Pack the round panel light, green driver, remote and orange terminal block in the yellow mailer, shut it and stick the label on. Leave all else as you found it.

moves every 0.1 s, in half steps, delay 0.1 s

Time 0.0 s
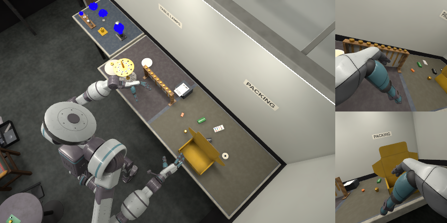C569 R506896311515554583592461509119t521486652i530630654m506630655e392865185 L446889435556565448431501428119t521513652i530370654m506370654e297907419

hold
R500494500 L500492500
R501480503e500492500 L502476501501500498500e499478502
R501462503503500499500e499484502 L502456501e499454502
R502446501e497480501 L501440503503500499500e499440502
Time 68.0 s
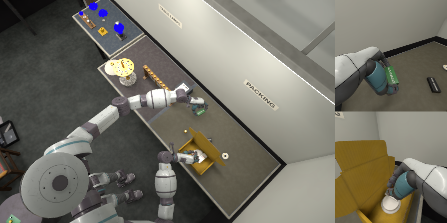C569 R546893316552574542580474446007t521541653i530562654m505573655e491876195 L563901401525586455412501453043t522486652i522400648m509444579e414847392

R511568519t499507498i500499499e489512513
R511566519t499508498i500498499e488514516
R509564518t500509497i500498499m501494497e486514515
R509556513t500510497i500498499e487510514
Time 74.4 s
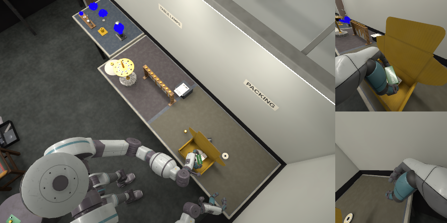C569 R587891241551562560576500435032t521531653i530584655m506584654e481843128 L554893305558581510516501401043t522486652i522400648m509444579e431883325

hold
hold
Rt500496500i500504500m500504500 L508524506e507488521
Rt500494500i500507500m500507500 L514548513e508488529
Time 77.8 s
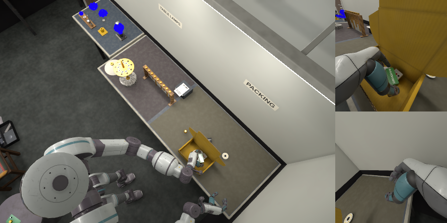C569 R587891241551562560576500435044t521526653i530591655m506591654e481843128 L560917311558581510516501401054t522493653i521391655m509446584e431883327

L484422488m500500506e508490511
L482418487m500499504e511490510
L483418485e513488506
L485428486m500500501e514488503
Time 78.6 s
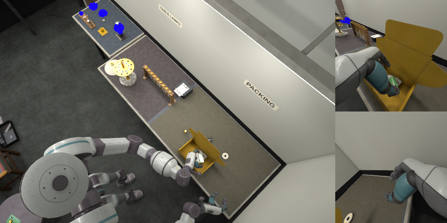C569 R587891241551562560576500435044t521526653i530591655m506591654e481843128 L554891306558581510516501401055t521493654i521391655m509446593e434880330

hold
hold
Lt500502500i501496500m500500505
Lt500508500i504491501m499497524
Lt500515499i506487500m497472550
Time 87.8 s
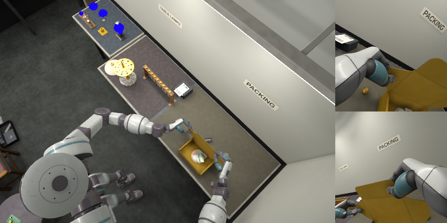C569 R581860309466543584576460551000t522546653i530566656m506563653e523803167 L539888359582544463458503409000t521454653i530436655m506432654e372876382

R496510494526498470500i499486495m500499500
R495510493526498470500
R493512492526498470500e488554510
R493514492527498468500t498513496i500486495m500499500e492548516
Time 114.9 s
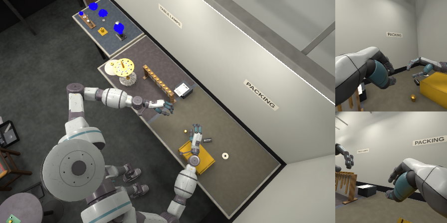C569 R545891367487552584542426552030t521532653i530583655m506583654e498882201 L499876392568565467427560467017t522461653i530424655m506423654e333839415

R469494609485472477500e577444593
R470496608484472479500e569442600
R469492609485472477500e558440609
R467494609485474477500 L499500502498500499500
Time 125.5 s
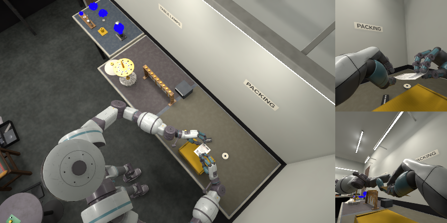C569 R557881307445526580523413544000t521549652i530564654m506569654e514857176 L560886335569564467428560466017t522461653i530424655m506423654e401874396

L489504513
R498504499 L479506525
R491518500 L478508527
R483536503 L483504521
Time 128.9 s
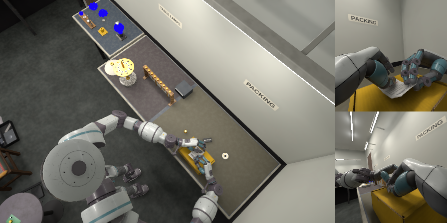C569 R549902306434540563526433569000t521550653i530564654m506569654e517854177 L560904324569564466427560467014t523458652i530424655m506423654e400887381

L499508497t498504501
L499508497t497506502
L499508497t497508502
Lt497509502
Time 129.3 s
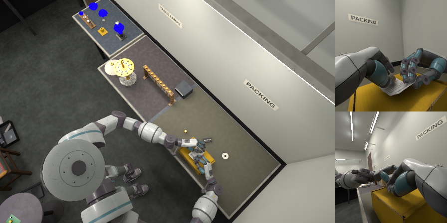C569 R549902306434540564526433569000t521550653i530564654m506569654e517854177 L560905324569564466428560466011t523455652i530424655m506423654e399887380

Lt497512502
Lt497513503
Lt497514503
L500508500t497515503
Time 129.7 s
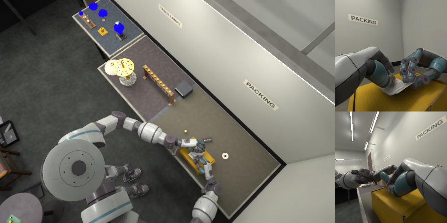C569 R549902305434540564526433569000t521550653i530564654m506569654e517854177 L560905323569564466428560466010t522454652i530424655m506423654e399887380

R502500501499500502500t501505498i500496498m500499499 Lt497516503
R502500501498500504500t501500500i500499500m500499500 L501510498t496517503
R502498501497500505500t500499500i500501500m500501500 Lt496518503
R502498501495500506500t500499500 Lt496519503
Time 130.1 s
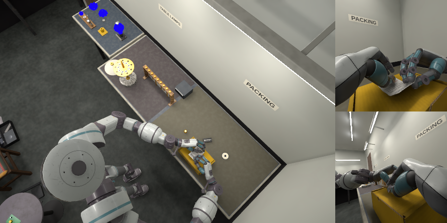C569 R549902306433539563527434570000t521549653i530565654m506569654e517854177 L560905323569564466428560466011t522455652i530424655m506423654e399887380

R502498501495500506500t500499500i500501500m500502500 Lt496520503
R502496501495500506500t500499500i500502500 Lt496521503
R502496501495500506500t500495500i500505500m500505500 Lt496522503
R504496502495500506500t501489500i500511500m500508500 Lt496523503
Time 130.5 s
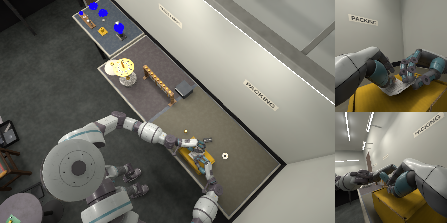C569 R549902306431538562531438573001t521547653i530566654m506571654e518853177 L560905323569564466428561466012t522456652i530424655m506423654e399887380

R504498502495500506500t501487500i500511500 Lt496523503
R503498499496500505500t501488500m500504500 L498510499t496524503
R498500495496500505500 Lt495524503
R490500488494500508500t503494500 Lt495524503
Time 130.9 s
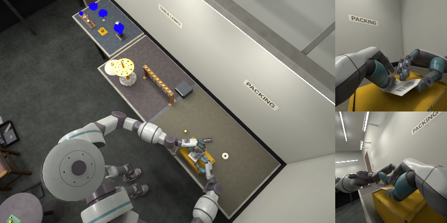C569 R549901306430538560533442575021t520537652i530577654m506579654e518852177 L560904324569564466428561466014t523458652i530424655m506423654e399887380

R485502481493500510500t503496501 Lt494523503
R481502475491500509500t504497501 L500510500
R480498472t504498502 Lt490520502
R480494464t506497502 L505512504t488518501
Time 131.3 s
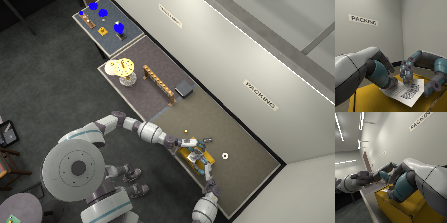C569 R546902303428537559536448577022t518536652i530578654m506579654e518850173 L559904323569564466428560466019t527463654i530424655m506423654e399887380

R474486454504498497500t506499501i500498499m500498499 L505512504t486515501
R472478444508500493500t505507499i500493498m500496499 L504512502t485514500
R471466437512500490500t501514496i500491497m500495498 L502512501t485513500
R470454430515500487500t500511497i500494498m500497499 L501512503t486511500
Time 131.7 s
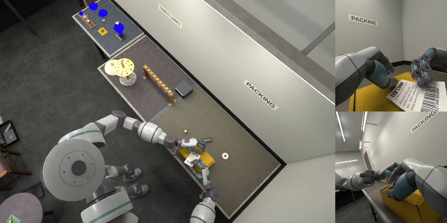C569 R541898292429538560535444576014t522540652i530574653m506576653e512845160 L560903323569564466427560466022t524466654i530424655m506423654e399887381

R471444428516502486500i500497500m500497500 Lt487511500
R469444427516502486500t500499501i500500501m500499501 Lt487509500
R470448434518502486500t500497502i500501502 L501512507t487508500
R475456446514502489500t499496502 Lt487507500
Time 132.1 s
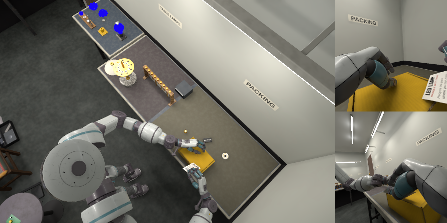C569 R534886277435538566529433568004t522547650i530570652m506573653e505835144 L560903322569564466428560466022t522465654i530424655m506423654e399887380

R484470463510500494500t499489503i500508502m500505501 Lt488506500
Rt499489502
Rt499490502 Lt489505499
R503502504t499494501 Lt490505499
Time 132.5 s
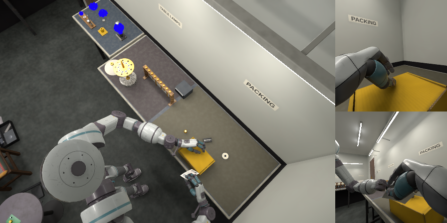C569 R531881270437537568526428564017t521539653i530576654m506577654e503831140 L559903323569564466428560466020t520464654i530424655m506423654e399887381

Rt500497501
Rt500499500 Lt492506500
Rt500501500 Lt493505500
R502502501t500502500
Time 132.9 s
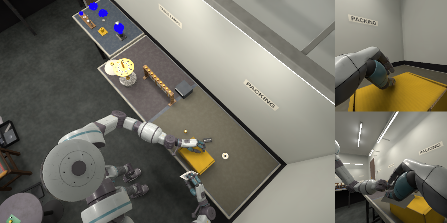C569 R531881271437537568526428564025t521533654i530578655m506578654e503832140 L560903323569564466428560466018t518462653i530424655m506423654e399887381

Rt500503500 L503512504t494505500
Rt501503499 Lt495504501
R503502499t501503499
Lt496504501
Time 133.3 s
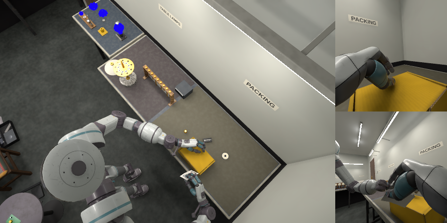C569 R531881271437537568526428564022t521536654i530578655m506578654e503832140 L560903323569564466427560466017t518461653i530424655m506423654e399887381

Rt500502500 L503512504
Rt500501500 Lt497505501
Lt497505501
Lt497506501
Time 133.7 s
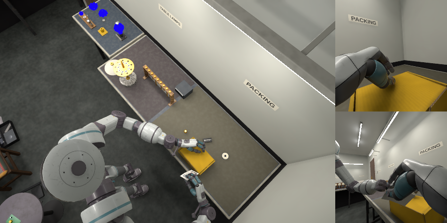C569 R531881270437537568526428564019t522538653i530578655m506578654e503832140 L559904323569564466427560466016t519460653i530424655m506423654e399887381

L505512503t497506501
R502502501i500497500m500497500 L505506504t498506501
Ri500494500m500495500 L501484507
Rm500495500 L497466516
Ri500494500m500495500 L491458531t500502500
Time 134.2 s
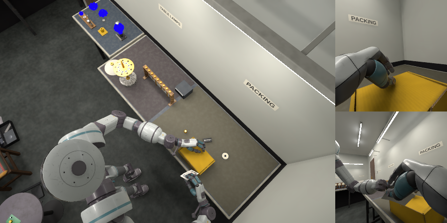C569 R531881270437537568526428564017t522538653i530576655m506576655e503832140 L559903324569564466427560466019t519462654i530424655m506423654e399886382

Ri500494500m500495500 L483466545t502497499e485466548
Ri500494500m500495500 L478472554t503496499e478466549
Ri500494500m500495500 L478476554502500501500e476468544
Rt500501500i500497500m500498500 L481480553e476470540
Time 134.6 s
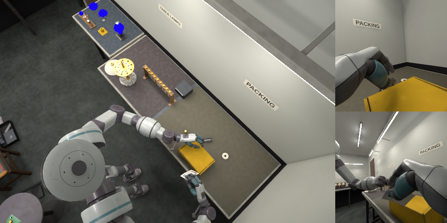C569 R531881271437537568526428564010t522538653i530568655m506570655e503832140 L556895332569564467428560466019t520462653i530424655m506423654e396880391

Rt500504499i500498498m500500499 L485482544t501499500e480474532
Rt500508498i500497498m500500499 L492492525e489486519
R503502508503500499500t501509498i500496498m500499499 Le496496505
R518502531505502498500 L500502500
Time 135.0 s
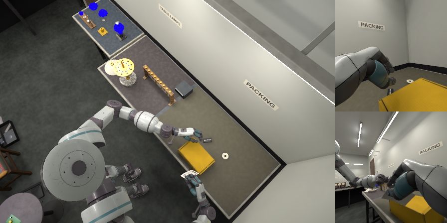C569 R531881271437537568526428564004t522542652i530564654m506568654e503832140 L553891341569565467427560467017t521461653i530424655m506423654e392875398

R534500554509504495500t500503500
R540502569511504496500t500502500m500498500 L500504500500498500500
R542500574513504495500
R544500575513506495500t500503499i500497499
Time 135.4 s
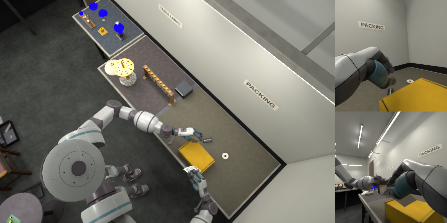C569 R539881282439533572526422558000t522545652i530563653m506566654e507842151 L553891341569565468428560466017t521461653i530424655m506423654e392875397

R544500573513506495500t500504499i500496499
R544500573512506495500t500505498
R543502572512506495500
R538502568512506495500t500506498i500495498m500497499
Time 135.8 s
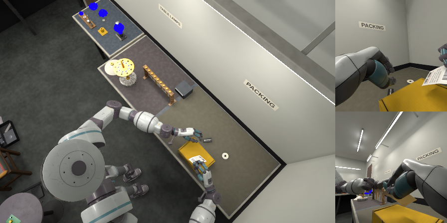C569 R548881298443528577524416549000t522545652i530562654m506566654e512852167 L553891341569565468428560466017t521461653i530424655m506423654e392875397

R530502552509504495500
R515500528
Ri499496499
hold
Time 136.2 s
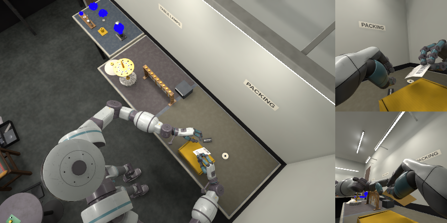C569 R554880308444526579523413544000t522545652i530562653m505565654e514856175 L553891341569565468428560466017t521461653i530424655m506423654e392875397

R499500497m500499500
Rt501507499
hold
L501502503
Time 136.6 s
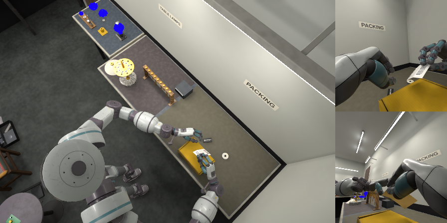C569 R553880307445526579523413544000t522545652i529562654m505565654e514856174 L553891341569565468428560466017t521461653i530424655m506423654e392875397

Rt501508498i500494498m501497499 L501502503
hold
hold
R493518501502494501500
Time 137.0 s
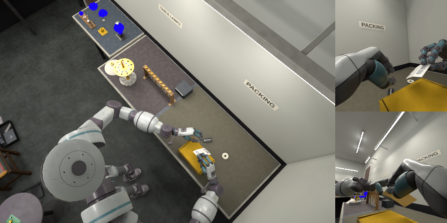C569 R553880307445526579523413544000t522546653i530562654m506565654e514856174 L553891342569565468428560466017t521461653i530424655m506423654e392875397

R488538503502486501500
R484548506500484500500
R486544506498484499500
R487540505496484500500
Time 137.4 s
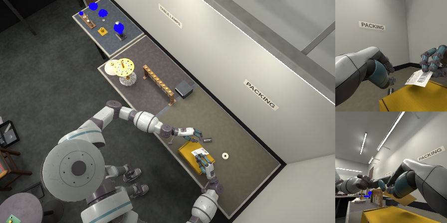C569 R551887308439525575520413545000t522546653i530562654m506565654e514858179 L553891342569565468428560466017t521461653i530424655m506423654e392875397

R490540502490486502500
R496536500485490504500
R501530498478492505500
R504524497473494505500
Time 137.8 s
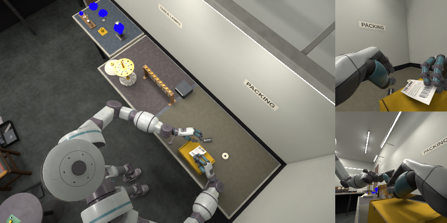C569 R549895308432528567517416552000t522546653i530562654m506565654e516859186 L553891342569565468428560466017t521461653i530424655m506423654e392875397

R504524495472496507500
R504520497474498507500
R501516498479498506500
R500508500488498503500
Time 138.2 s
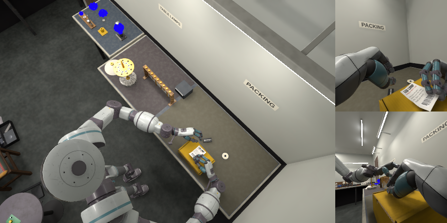C569 R549901307428537559519429568000t522546653i530562654m506565654e519855185 L553891342569565468428560466017t521461653i530424655m506423654e392875397

hold
R500500500498500499500
hold
L502502496
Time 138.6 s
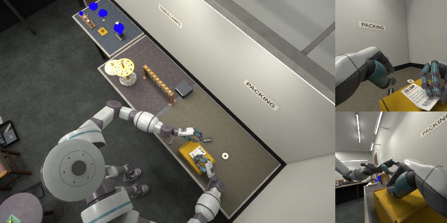C569 R549902307427539556519433572000t522546653i530562654m506565654e520854185 L553891342569565468428560466017t521461653i530424655m506423654e392875397

L507512481e510508489
L514524462e517520475
L518528453
L519528452
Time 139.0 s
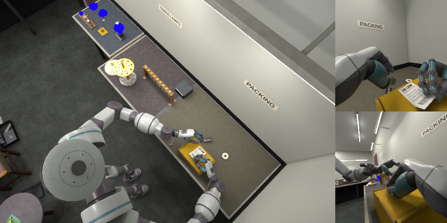C569 R549902307427540556519433572000t522546653i530562654m506565654e520854185 L555894338569565468428560466017t521461653i530424655m506423654e394877394

L516528459
L510530465
R500500500 L506528474
L504524482
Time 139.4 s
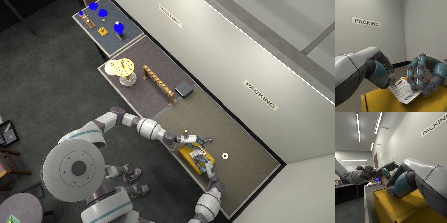C569 R549902307427540556519433572000t522546653i530562654m506565654e520854185 L558901328569565468428560466017t521461653i530424655m506423654e398885384

L503522486
L501522489
L499514493
L500510496
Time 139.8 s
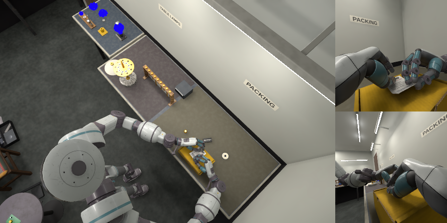C569 R549902307427540556519433572000t522546653i530561654m506565655e520853185 L559904326569565468428561466013t522457652i530424655m506423654e397887380

Lt498506502
Lt498507502
Lt498509502
L505506503t497510502
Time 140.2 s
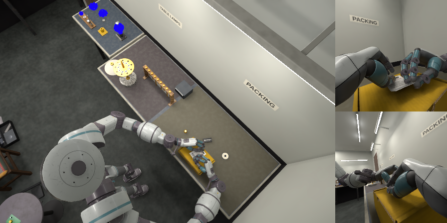C569 R549902307427539556519433572000t522546653i530561654m506565655e520854185 L559905325569565468428561466011t523455652i530424655m506423654e397887380

L510508507t497511502
L513508511t497511502
L514510511t496511502
L514510511t494511502
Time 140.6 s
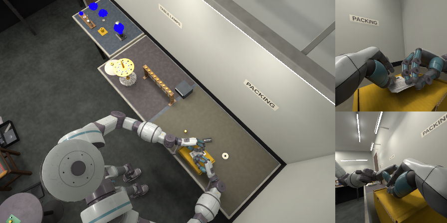C569 R549902306427540556519433572000t522546653i530561654m506565655e520854185 L560904326569564467428560466014t524458652i530424655m506423654e398887380

L512510508t493511502
L508508506t491511502
Lt490511502
L500510500
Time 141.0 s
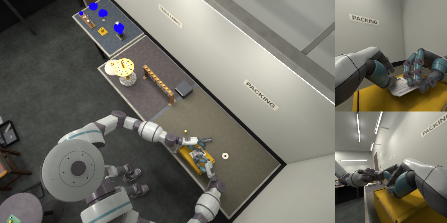C569 R549902306427540556519433572000t522546653i530561654m506565655e520854185 L561904327569564467428560466015t526459653i530424655m506423654e400886381

L495510496t489510501
L490510493t489511501
L485508490t490512501
L481508489t491514502
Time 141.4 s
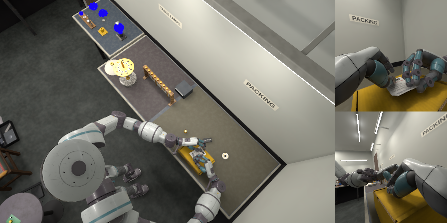C569 R549902306427539556519433572000t522546653i530561654m506565654e520854185 L560904326569564467428561466013t521457652i530424655m506423654e398887380

L481508489
L484510488t495516503
Rt502509497 L484510488t497516503
L487508489t498518503
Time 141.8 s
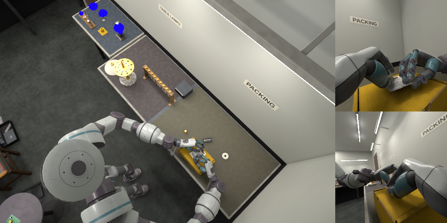C569 R549902306427539556519433572000t522546653i530561654m506564654e520854185 L557904323570564468428561466012t517456652i530424655m506423654e395889378

L490508493t499519503
Lt500519503
L497510496t501519502
hold
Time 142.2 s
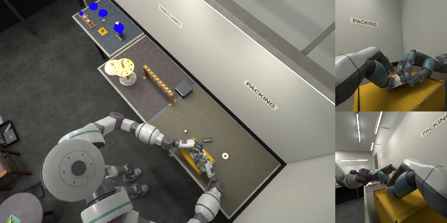C569 R549902307427539556519433572000t522546653i530561654m506564654e520854185 L555904322570564468428561466014t518458653i530424655m506423654e394889378

Lt502519502
hold
Lt501518503
Rt501507498i500495498m500499499 Lt501518503
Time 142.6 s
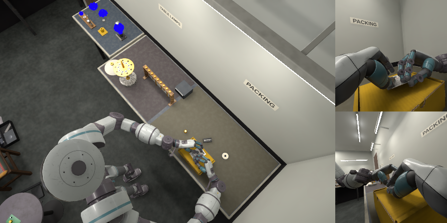C569 R549902307427540556519433572000t522546653i530561654m506564654e520854185 L555904322570564468428561466016t520460652i530424655m506423654e394889378

R502500501499500502500t500502500i500498500m500499500
R502500501496500503500t500499500i500501500m500501500
R502498501496500505500 L499508497t500517503
R502498501495500506500t501499500i500502500m500502500
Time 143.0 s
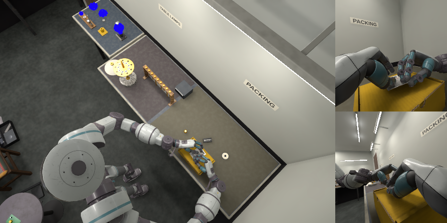C569 R549902307426539555519434573000t522545653i530562655m506564654e521853185 L555904322569564468428561466017t522461653i530424655m506423654e394889378

R502498501493500505500m500502500
R503498499493500505500t501497500i500503500m500504500
R501498498495500506500t501492500i500509500m500509500 Lt499514502
R500500500495500506500t500488500i500514501m500512500 L499510497t497513502
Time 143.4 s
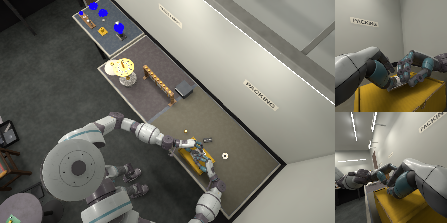C569 R550901307425539553522438576001t522543653i530564654m506566654e521852184 L555903322569564468428561466020t524463654i530424655m506423654e395889379

R502498501496500505500t501489499i500512500 Lt497512502
R502498501496500505500t501491499 Lt496511502
Rt501494500i500503500
Lt494510501
